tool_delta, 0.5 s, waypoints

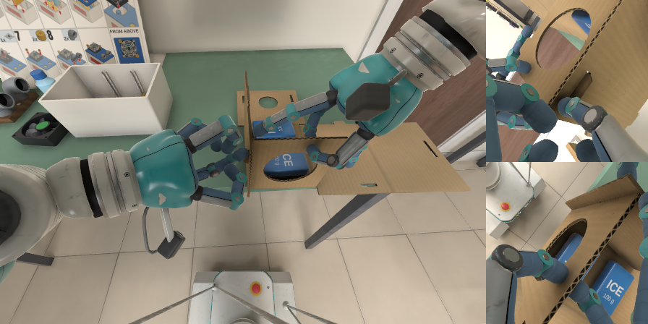R 90 205 171, -46 89 0, -1 0 100, 0, tips 0 -8 109, 77 0 122, 0 6 108, -85 0 118. L -4 199 156, 81 31 49, -34 94 -4, 5, tips 0 -1 123, 19 0 91, 0 -19 91, -19 0 91. Base. Head 0 54. Camera 322, 0 81 58, 100 0 0

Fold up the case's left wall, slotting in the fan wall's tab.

R502499500500499500509t500496500i500500500m500505500r499500500 L500500500500500500501t500501500i499500501m500500501r500500500 B500500500 E500500
